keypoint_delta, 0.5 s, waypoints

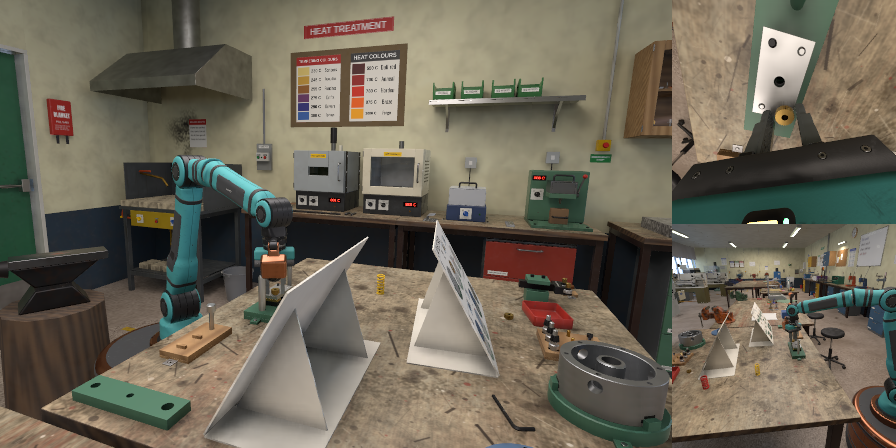R -169 374 1059, 0 100 0, 99 0 12, 32. Base. Camera 445, 0 17 99, 100 -2 0

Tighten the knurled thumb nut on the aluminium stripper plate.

R500500499541500456459500545
